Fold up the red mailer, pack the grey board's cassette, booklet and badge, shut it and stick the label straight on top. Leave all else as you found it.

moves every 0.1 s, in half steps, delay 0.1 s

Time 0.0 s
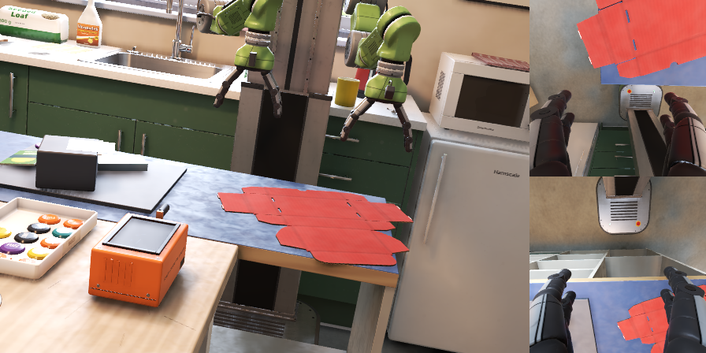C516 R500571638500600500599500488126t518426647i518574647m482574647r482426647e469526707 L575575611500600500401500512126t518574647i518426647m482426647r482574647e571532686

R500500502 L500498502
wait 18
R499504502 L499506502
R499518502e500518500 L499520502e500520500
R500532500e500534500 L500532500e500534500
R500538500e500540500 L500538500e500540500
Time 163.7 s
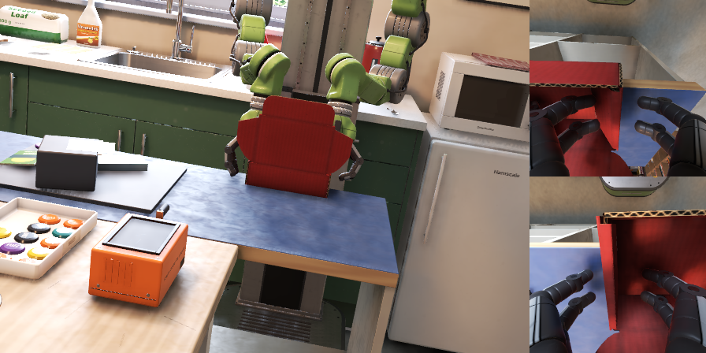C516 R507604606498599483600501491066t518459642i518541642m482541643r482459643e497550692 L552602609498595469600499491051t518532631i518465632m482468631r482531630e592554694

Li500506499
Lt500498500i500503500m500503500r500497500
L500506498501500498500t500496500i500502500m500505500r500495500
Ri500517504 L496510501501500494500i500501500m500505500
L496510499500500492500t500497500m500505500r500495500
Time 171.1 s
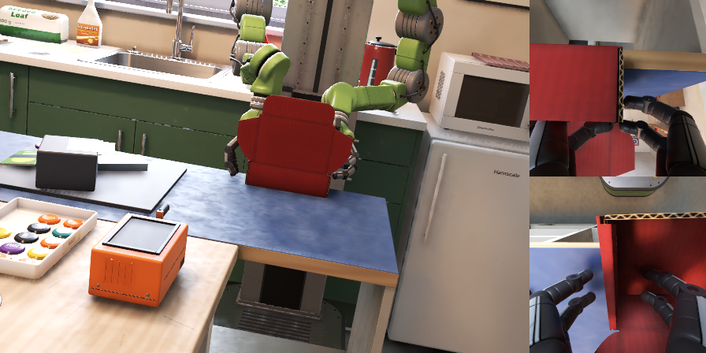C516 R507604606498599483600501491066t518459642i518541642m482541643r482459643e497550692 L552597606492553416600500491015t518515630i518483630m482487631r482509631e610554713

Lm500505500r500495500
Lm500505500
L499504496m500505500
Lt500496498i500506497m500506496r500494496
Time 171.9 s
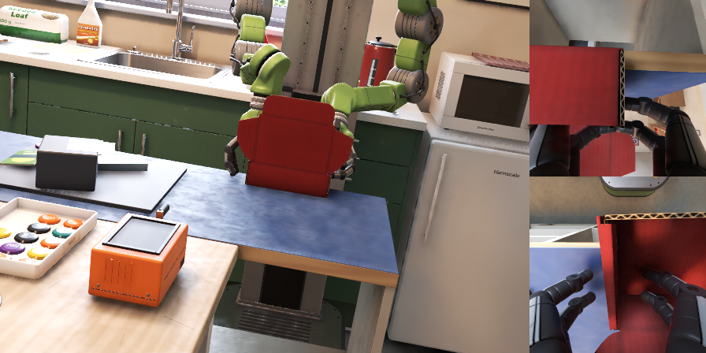C516 R507604606498599483600501491066t518459642i518541642m482541643r482459643e497550692 L552597606493553416600500491007t518509629i518486630m482493631r482506631e610554713

Lt500490493i500519488m500520485r500479485
L501504496t500485487i500527479m500527476r500472475
Li500525481r500473476
Lt501484489i500527481m500528477r500472476
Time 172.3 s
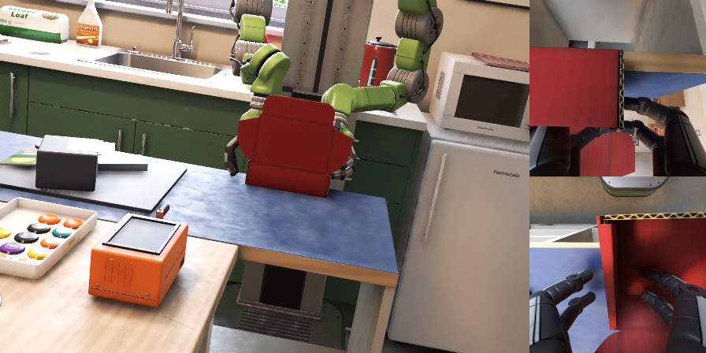C516 R507604606498599483600501491066t518459642i518541642m482541643r482459643e497550692 L552597606492553416600500491005t518508629i518487629m482494630r482504630e610554713

Lt501484488r500473477
hold
hold
L501512496
L501518496
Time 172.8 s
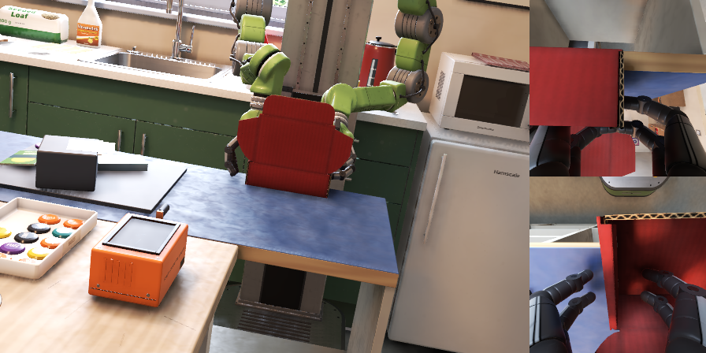C516 R507604606498599483600501491066t518459642i518541642m482541643r482459643e497550692 L552597606492553416600500491004t519508629i518488629m482494630r482504630e610554713

L501526498
L503532497
L503534497
Ri500520502 L503532497502500500500
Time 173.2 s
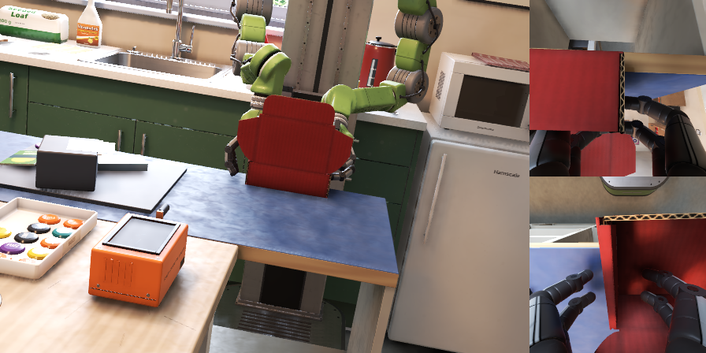C516 R507604606497598483600501491066t518459642i518541642m482541643r482459643e497550692 L551598606492552415600500491005t519509629i518488629m482494630r482504630e610554712

hold
hold
R501514504t500502497i500507499m500497496r500503496 L503528497
R501496506t500505493i500498494m500495493r500505493 L503526497
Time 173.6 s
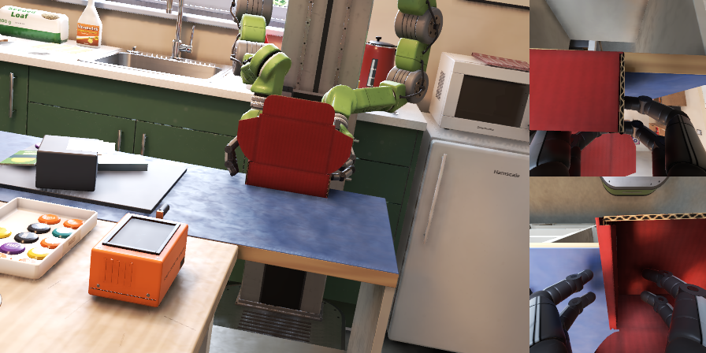C516 R507604607497599483600501490067t518460642i518543643m482541642r482459642e497550692 L551598606492553415600500490005t519509629i518488629m482494630r482504630e610554712

R502466501i500494494m500495493r500505493
R500438500499500502500t500503495i500491493m500496493r500505493
R490442525498498492500i500493494m500495494r500505494
R480456544498496482500t500501499i500494494
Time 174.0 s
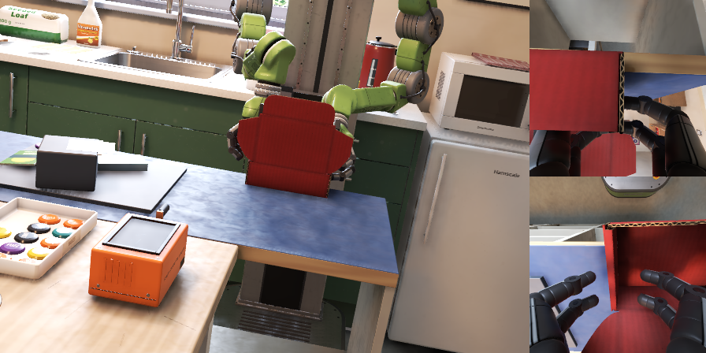C516 R507594610498598483600500491055t518465635i518536635m482534633r482467633e496549695 L551598606491553415600501490005t519509629i518488629m482494630r482504630e610554713

R475468525500486484500t500501499
R476474493500476490500t500503497m500500499r500500499
R476478479500470492500t500503498m500500499r500500499
R478478477500470492500t500503501i500494498m500494498r500506498
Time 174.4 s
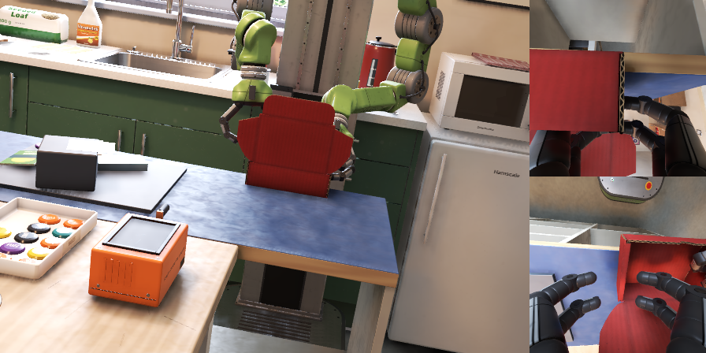C516 R502587612511598482599491507049t518467632i518532631m482532631r482468631e494547697 L551598606492553415600500490005t519509629i518488629m482494630r482504630e610554713

R478480478500470492500t500500501i500501500m500501500r500499500
R476478477498470492500t500501498i500501500m500501500r500499500
R476478477498470492500t500500497r500497501
R478482477501468494500
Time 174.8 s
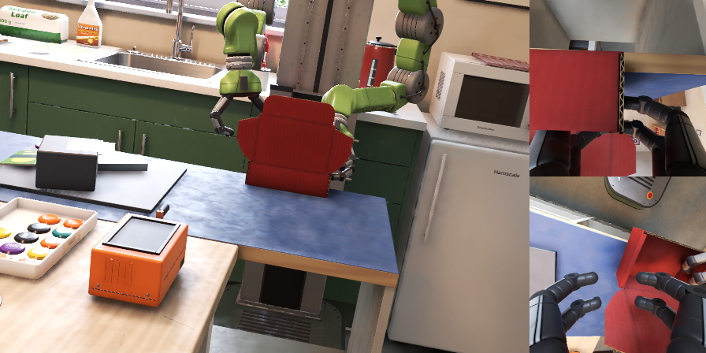C516 R498582608521597485594485530047t518468631i518531630m482531630r482469630e493544690 L551598606492553415600500490005t519509629i518488629m482494630r482504630e610554713

R489490462501466496500
R503502452500468498500
R528504464500480500500
R550502486500496502500
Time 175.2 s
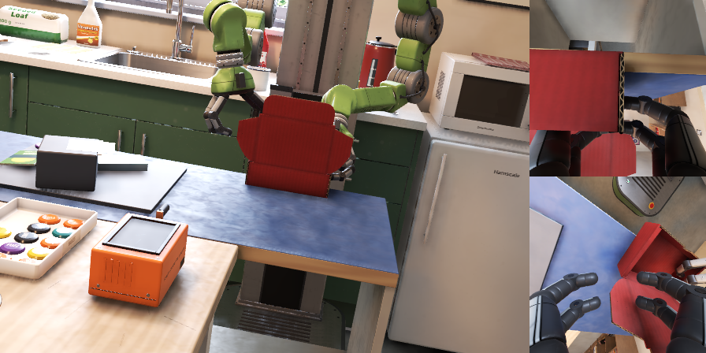C516 R499581601525596490585482549048t518468631i518532630m482532630r482468631e491540680 L551598606492553415600500490005t519509629i518488629m482494630r482504630e610554713

R544500502500516500500
R525500508500532500500
R514500509500538500500
R511502510500538500500
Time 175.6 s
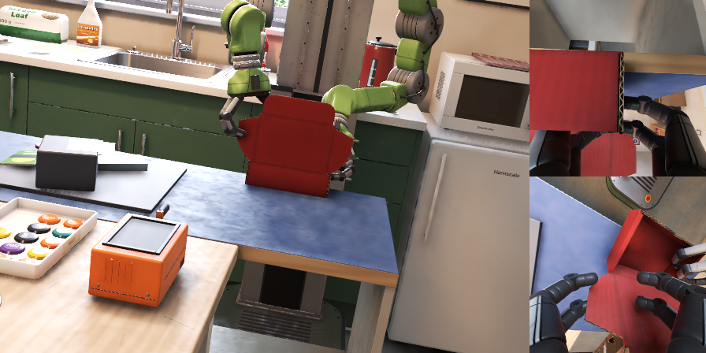C516 R506581602522596486593483532048t518468631i518532630m482532630r482468631e494543684 L551598606492553415600501490005t519509629i518488629m482494630r482504630e610554712

R512502507500538500500
R512502505500538498500
R512502505500536498500
R510500506502538500500
